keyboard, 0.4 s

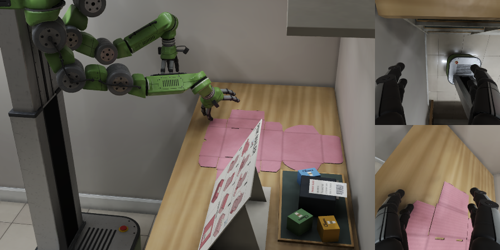R 112 1013 1997, 37 72 59, 83 -54 13, 126, tips 18 -74 147, 18 74 147, -18 74 147, -18 -62 150. L -107 972 2248, 0 100 0, -18 0 -98, 126, tips 18 74 147, 18 -74 147, -18 -74 147, -18 74 147. Base. Camera 1931, -1 48 88, 100 3 0

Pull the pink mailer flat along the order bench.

R> a4 f2 s72 k25 q25 l3 ring 0 -8 -3 L> a1 B -1 0 -0.1
